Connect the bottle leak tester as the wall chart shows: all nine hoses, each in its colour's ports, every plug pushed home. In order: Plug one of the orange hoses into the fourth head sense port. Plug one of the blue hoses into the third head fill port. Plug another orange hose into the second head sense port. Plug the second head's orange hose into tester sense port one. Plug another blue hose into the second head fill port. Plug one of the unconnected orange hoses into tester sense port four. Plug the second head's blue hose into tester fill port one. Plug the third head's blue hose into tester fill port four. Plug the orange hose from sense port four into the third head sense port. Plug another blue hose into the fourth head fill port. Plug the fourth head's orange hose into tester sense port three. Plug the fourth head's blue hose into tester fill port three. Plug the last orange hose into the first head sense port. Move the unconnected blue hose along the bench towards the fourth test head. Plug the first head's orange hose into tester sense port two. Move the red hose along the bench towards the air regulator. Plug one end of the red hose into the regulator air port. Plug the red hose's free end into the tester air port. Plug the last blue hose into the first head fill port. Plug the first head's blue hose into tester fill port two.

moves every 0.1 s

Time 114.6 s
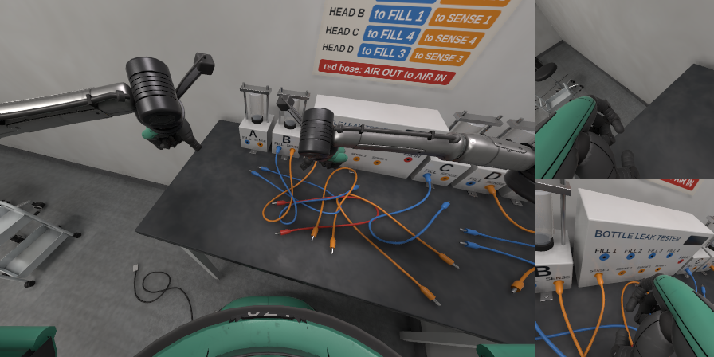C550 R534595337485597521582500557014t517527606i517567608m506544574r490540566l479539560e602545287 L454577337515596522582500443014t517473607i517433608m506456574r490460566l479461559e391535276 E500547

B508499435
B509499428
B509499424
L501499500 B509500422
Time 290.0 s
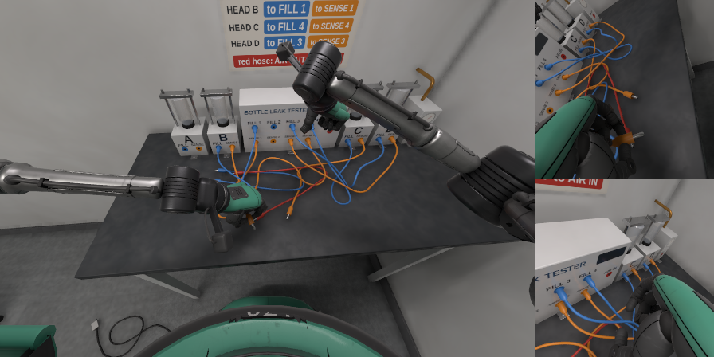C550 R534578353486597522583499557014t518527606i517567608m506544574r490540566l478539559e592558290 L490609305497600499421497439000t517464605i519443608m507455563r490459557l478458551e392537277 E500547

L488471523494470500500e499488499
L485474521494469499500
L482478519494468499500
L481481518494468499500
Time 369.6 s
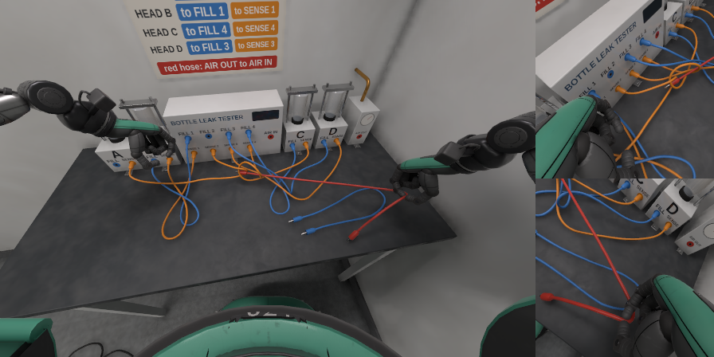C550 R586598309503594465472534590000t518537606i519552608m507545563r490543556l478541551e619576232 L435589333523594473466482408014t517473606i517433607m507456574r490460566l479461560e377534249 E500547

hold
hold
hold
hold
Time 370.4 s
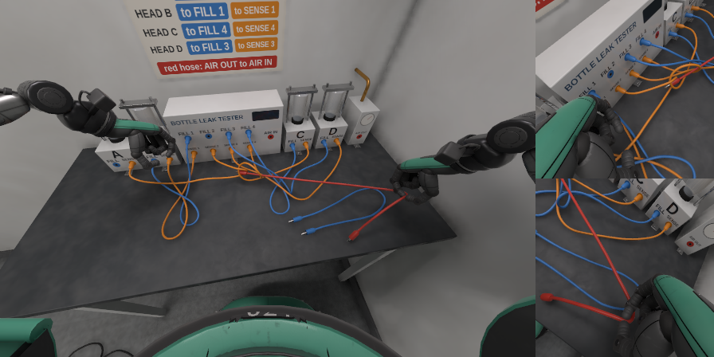C550 R586598309503594465472534590000t518537606i519552608m507545563r490543556l478541551e619576232 L435589333523594473466482408014t517473606i517433607m507456574r490460566l479461560e377534249 E500547

hold
hold
hold
R501499499
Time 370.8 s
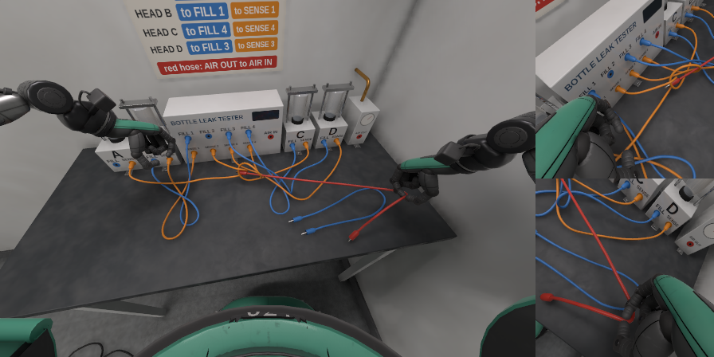C550 R586598309503594465472534590000t518537606i519552608m507545563r490543556l478541551e619576232 L435589333523594473466482408014t517473606i517433607m507456574r490460566l479461560e377534249 E500547

R502498498500500499500
R502496498
R503495497500499499500
R503495497
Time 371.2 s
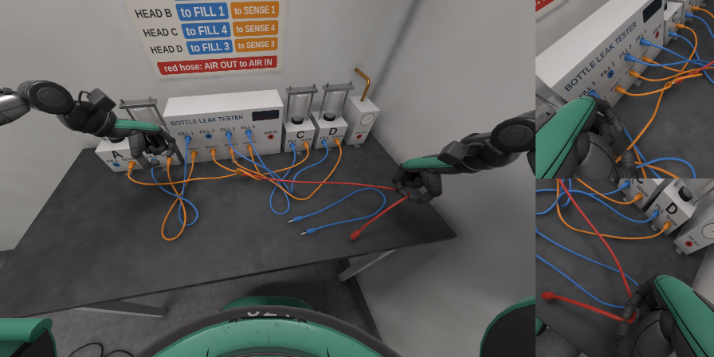C550 R587597309505594465472535590000t518536606i519552608m507545563r490543556l478541551e619575232 L435589333523594473466482408014t517473606i517433607m507456574r490460566l479461560e377534249 E500547

R503496497501499500500
R503495498501499500500
R502495498501498499500
R502496497
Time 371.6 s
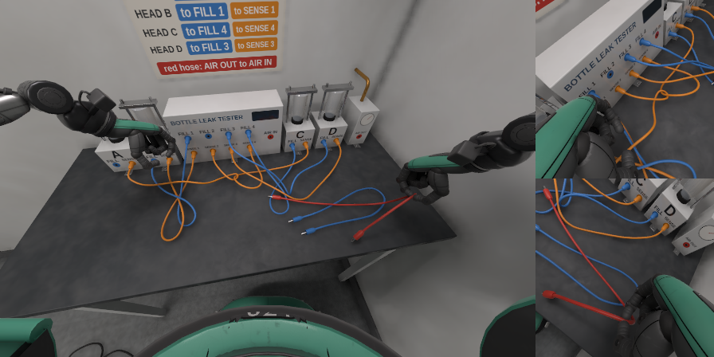C550 R588595308506594467471533590000t518536606i519552608m507545563r490543556l478541551e619575231 L435589333523594473466482408014t517473606i517433607m507456574r490460566l479461560e377534249 E500547

R503496497500499499500
R503496497500499500500
R503495497500498500500e503496497
R503496497500498499500e505493496
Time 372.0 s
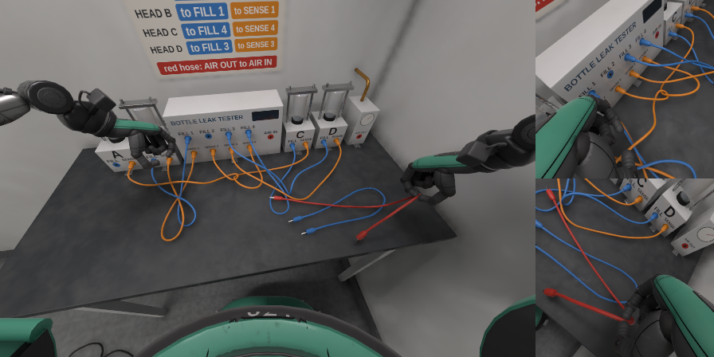C550 R590594307507594467469533589000t518536606i519552608m507545563r490543556l478541551e620575230 L435589333523594473466482408014t517473606i517433607m507456574r490460566l479461560e377534249 E500547

R503496497e505492495
R503496497501499499500e504494495
R503496497e503495496
R504496497500498500500e502497497
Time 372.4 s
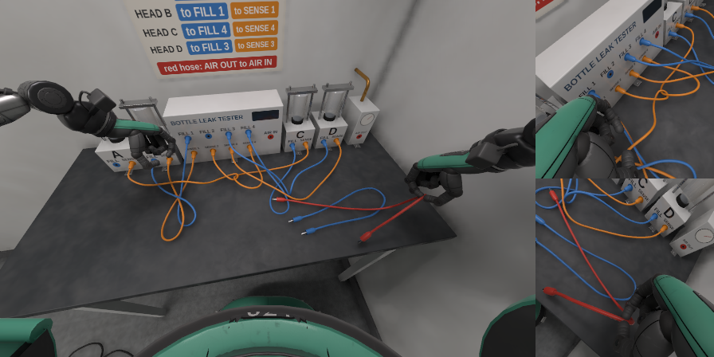C550 R591592305509594468468533589000t518536606i519552608m507545563r490543556l478541551e621572228 L435589333523594473466482408014t517473606i517433607m507456574r490460566l479461560e377534249 E500547

R504496498500498500500
R504497497501499499500
R503497497501499499500
R503496497
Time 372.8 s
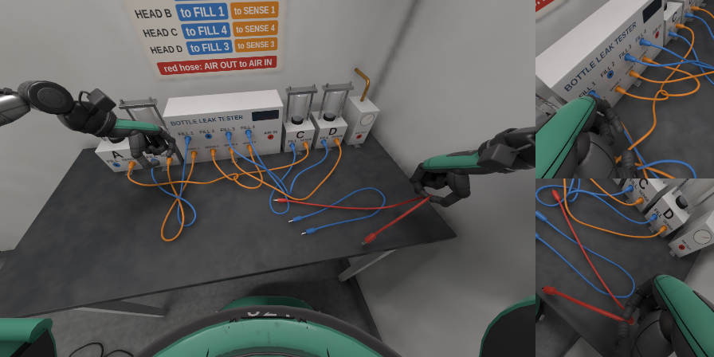C550 R593590304511595470466532588000t518537606i519552608m507545563r490543556l478541551e621572227 L435589333523594473466482408014t517473606i517433607m507456574r490460566l479461560e377534249 E500547

R504496497500499499500
R504497497
R504497497501498500500
R504497497501498500500
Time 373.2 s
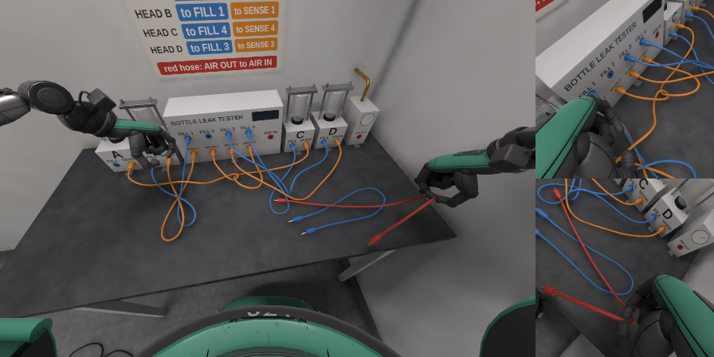C550 R594589303512595470466532588000t518537606i519552608m507545563r490543556l478541551e621572225 L435589333523594473466482408014t517473606i517433607m507456574r490460566l479461560e377534249 E500547

R504497497500499499500
R504496497500499499500
R504497497e501498496
R505497497501499499500e502496494
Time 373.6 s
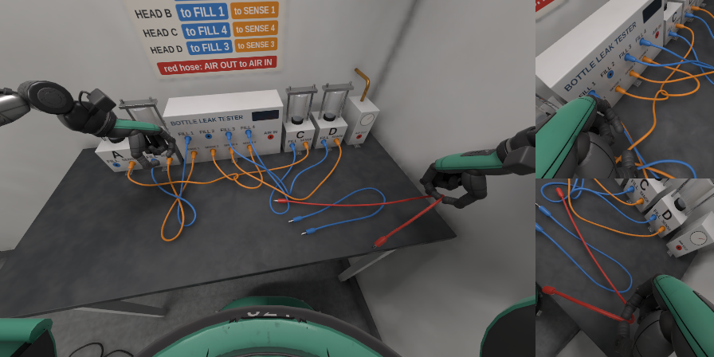C550 R596588302513595471464532588000t518537606i519552608m507545563r490543556l478541551e621572224 L435589333523594473466482408014t517473606i517433607m507456574r490460566l479461560e377534249 E500547

R505497497501499499500e502495494
R504497498501499500500e502496495
R504497498500499500500e502497496
R505497497500499499500e501499497
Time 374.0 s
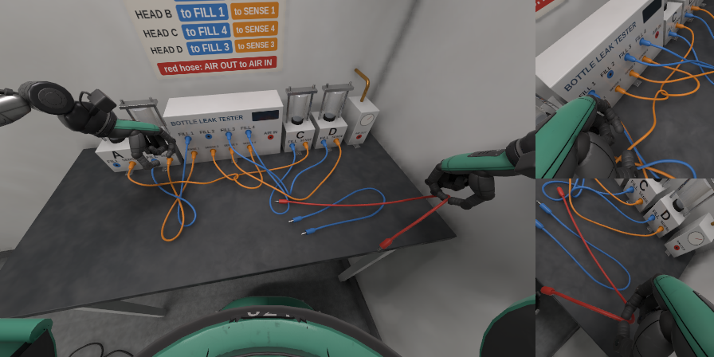C550 R598587301514595473463531587000t518537606i519552608m507545563r490543556l478541551e622571222 L435589333523594473466482408014t517473606i517433607m507456574r490460566l479461560e377534249 E500547

R505498497501499499500e499501496
R505498497
R504497497501499500500
R504497497
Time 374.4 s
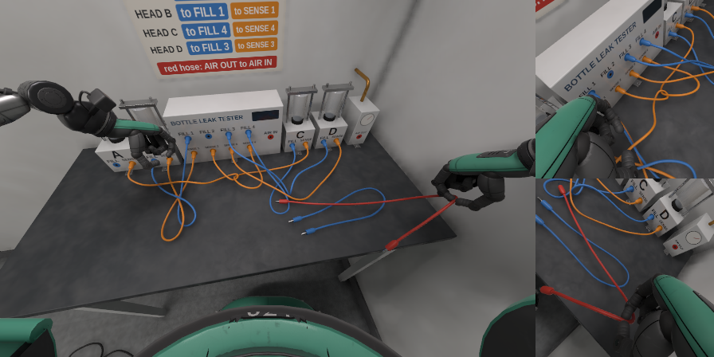C550 R600586299515595474462530587000t518537606i519552608m507545563r490543556l478541551e621571221 L435589333523594473466482408014t517473606i517433607m507456574r490460566l479461560e377534249 E500547

R505498498500499499500
R505498498500499499500
R505498497501499499500
R505498497
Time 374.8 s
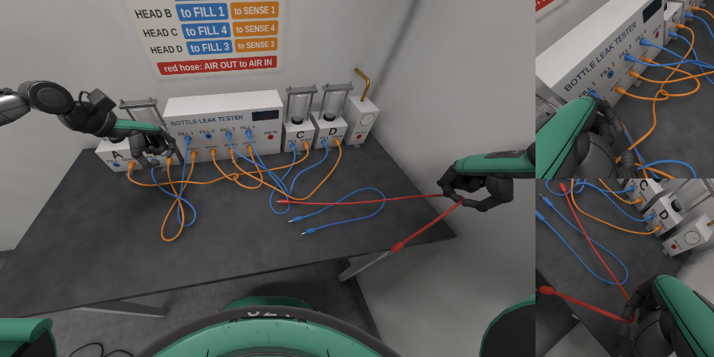C550 R603585298517595475461530587000t518537606i519552608m507545563r490543556l478541551e620572220 L435589333523594473466482408014t517473606i517433607m507456574r490460566l479461560e377534249 E500547

R504499498
R502499499500499500500
hold
hold
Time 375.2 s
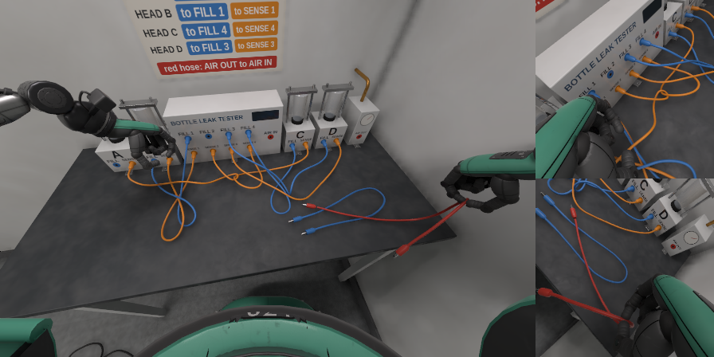C550 R604585298517595476460529587000t518537606i519552608m507545563r490543556l478541551e620573219 L435589333523594473466482408014t517473606i517433607m507456574r490460566l479461560e377534249 E500547

hold
hold
hold
hold
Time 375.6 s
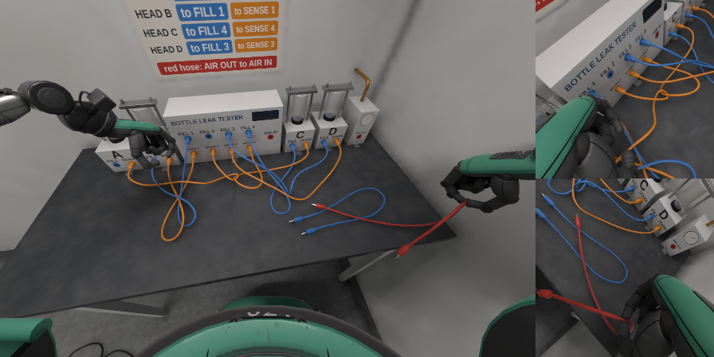C550 R604585298517595476460529587000t518537606i519552608m507545563r490543556l478541551e620572219 L435589333523594473466482408014t517473606i517433607m507456574r490460566l479461560e377534249 E500547

hold
hold
hold
hold
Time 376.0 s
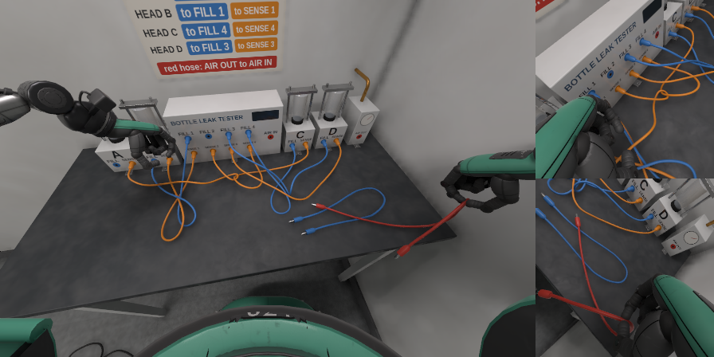C550 R604585298517595476460529587000t518537606i519552608m507545563r490543556l478541551e620572219 L435589333523594473466482408014t517473606i517433607m507456574r490460566l479461560e377534249 E500547

R499501503500505501500
R499502507501511502500
R499503510502516502500
R498505511502520503500
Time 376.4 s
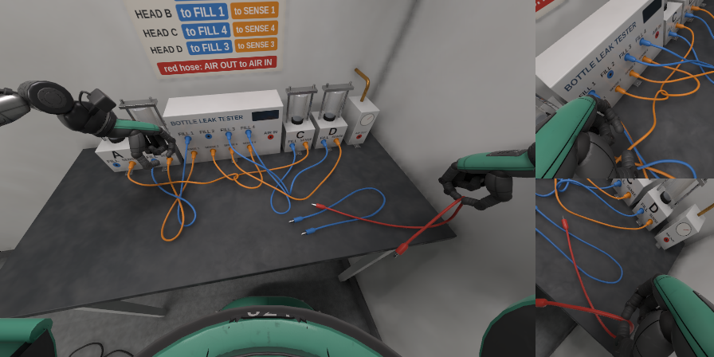C550 R603585300513596475469528591000t518537606i519552608m507545563r490543556l478541551e620573220 L435589333523594473466482408014t517473606i517433607m507456574r490460566l479461560e377534249 E500547

R498506514503523504500
R498508516504526504500
R497510517505528504500
R497512518505529504500
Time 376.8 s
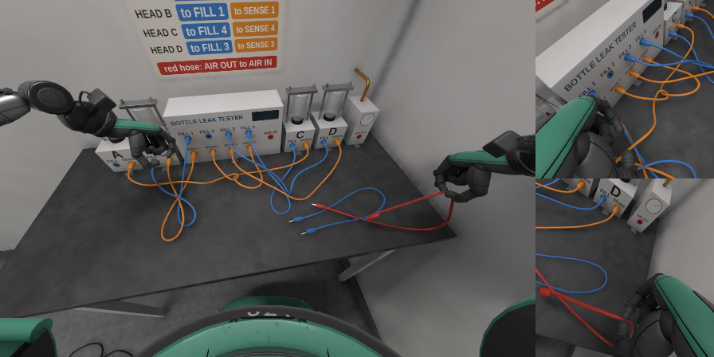C550 R602589307497597478507523597000t518536606i519552608m507545563r490543556l478541551e619575221 L435589333523594473466482408014t517473606i517433607m507456574r490460566l479461560e377534249 E500547

R496514519506530504500
R496516520507530503500
R496518520507529502500
R496521518508528501500
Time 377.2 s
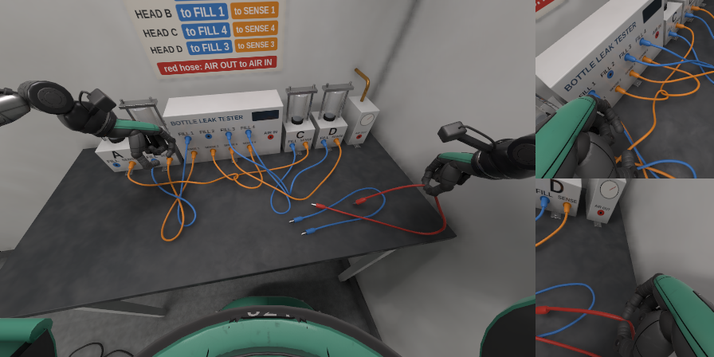C550 R600595315486598489543516589000t518536606i519552608m507545563r490543556l478541551e617578224 L435589333523594474466482408014t517473606i517433607m507456574r490460566l479461560e377534249 E500547

R497528513510526500500
R499534507510523499500e486515489
R501536502509517498500e487512484
R503535498507511497500
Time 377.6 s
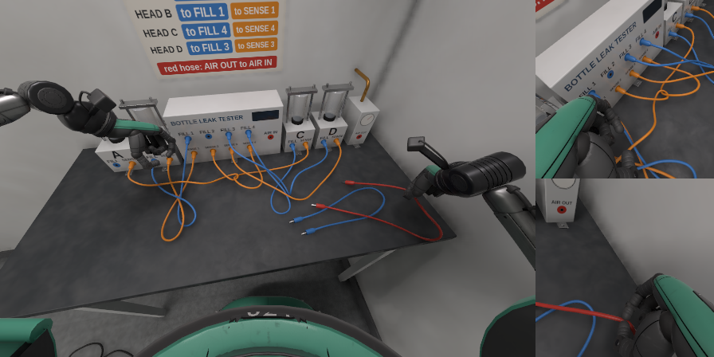C550 R599610321486599509574505567000t518537606i519552608m507545563r490543556l478541551e612584221 L435589333523594474466482408014t517473606i517433607m507456574r490460566l479461560e377534249 E500547

R504533496504505498500
R504529496502502499500
R504524496501501499500
R504519496
